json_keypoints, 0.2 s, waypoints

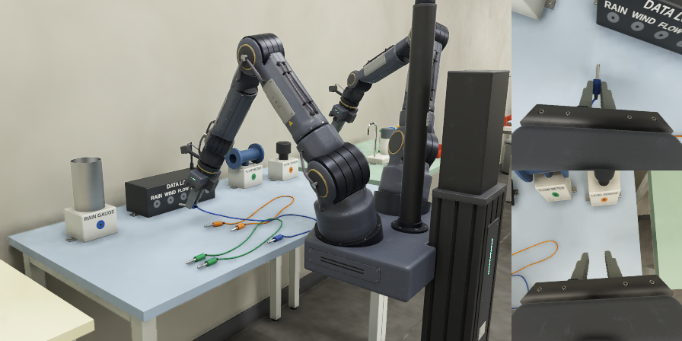R 467 -420 978, 47 0 -88, 0 -100 0, 30. L 575 189 829, 45 11 -89, 24 -97 0, 13. Base. Camera -491 1116 1259, 64 -73 -23, -75 -66 -1
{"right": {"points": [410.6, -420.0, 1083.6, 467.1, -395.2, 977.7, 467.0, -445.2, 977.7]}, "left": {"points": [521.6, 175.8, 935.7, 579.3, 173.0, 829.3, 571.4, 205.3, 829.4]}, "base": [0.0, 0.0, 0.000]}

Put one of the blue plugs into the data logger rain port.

{"right": {"points": [410.8, -419.5, 1084.2, 466.8, -394.9, 978.0, 466.7, -444.9, 978.2]}, "left": {"points": [564.8, 197.4, 929.5, 621.3, 189.3, 823.5, 620.6, 209.8, 823.5]}, "base": [0.3, -0.1, 0.000]}
